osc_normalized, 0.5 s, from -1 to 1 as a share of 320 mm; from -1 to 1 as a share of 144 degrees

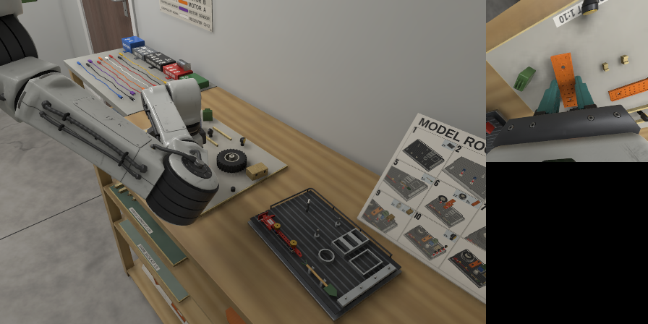R 680 -11 51, 0 0 -100, 24 97 0, 31. Base. Camera 270 -661 649, 55 58 -60, 74 -67 3

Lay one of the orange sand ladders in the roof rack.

[0.099, -0.307, 0.138, 0.000, 0.000, 0.008, 0.57, 0.000, 0.000, 0.000]
